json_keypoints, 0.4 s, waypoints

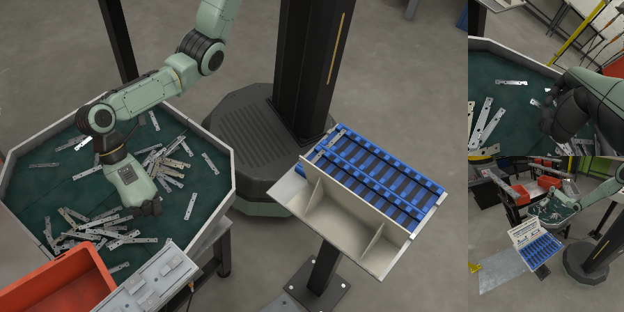R 574 347 39, 0 3 -100, -14 99 3, 0, tips 22 42 129, 25 68 131, 8 53 77, -14 51 68. Base. Camera 620 923 1010, -26 -52 -81, -89 45 -1
{"arm": {"points": [574.3, 342.8, 159.4, 575.2, 336.7, 39.1, 572.3, 356.4, 39.8], "thumb": [21.9, 41.9, 129.1], "index": [24.8, 67.5, 131.0], "middle": [8.3, 53.3, 76.6], "ring": [-13.5, 50.6, 68.3]}, "base": [0.0, 0.0, 0.000]}

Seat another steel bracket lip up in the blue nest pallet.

{"arm": {"points": [562.4, 345.1, 165.8, 563.2, 338.8, 45.6, 560.3, 358.6, 46.2], "thumb": [23.1, 48.8, 126.0], "index": [25.7, 62.1, 128.4], "middle": [8.3, 54.0, 75.8], "ring": [-13.5, 50.6, 68.2]}, "base": [0.1, 0.0, -0.001]}
